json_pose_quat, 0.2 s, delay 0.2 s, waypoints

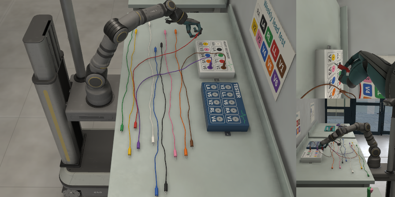R 562 205 959, 36 -48 -80, 87 47 11, 2, tips 15 29 90, 15 48 91, 6 38 53. Base. Camera 333 -1155 1917, -1 69 -72, 100 1 -1
{"arm": {"position": [0.562, 0.205, 0.959], "rotation": [0.293, 0.500, 0.807, -0.115], "gripper": 0.002, "thumb": [0.015, 0.029, 0.090], "index": [0.015, 0.048, 0.091], "middle": [0.006, 0.038, 0.053]}, "base": [0.000, 0.000, 0.000]}

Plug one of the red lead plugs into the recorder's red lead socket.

{"arm": {"position": [0.639, 0.116, 0.966], "rotation": [0.406, 0.421, 0.789, -0.188], "gripper": 0.001, "thumb": [0.016, 0.037, 0.086], "index": [0.017, 0.041, 0.087]}}
